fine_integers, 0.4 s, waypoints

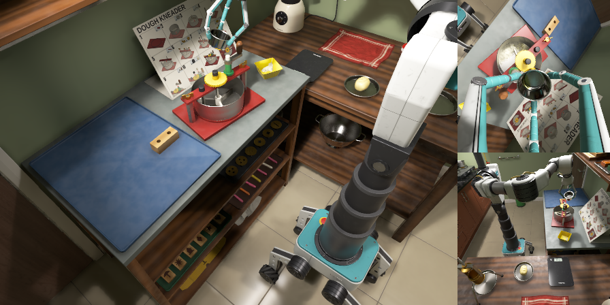R 630 -47 1118, 23 32 -92, 95 11 28, 64, tips 0 -38 199, 33 20 199, -34 20 199. Base. Camera -15 664 1677, 42 -47 -78, -78 -63 -5
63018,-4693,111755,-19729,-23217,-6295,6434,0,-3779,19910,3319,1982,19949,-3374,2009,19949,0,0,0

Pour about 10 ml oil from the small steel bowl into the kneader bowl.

66176,-14990,110755,-19973,-23667,-4415,4976,0,-2864,19775,2006,1205,19702,-1816,1155,19650,-82,-13,1
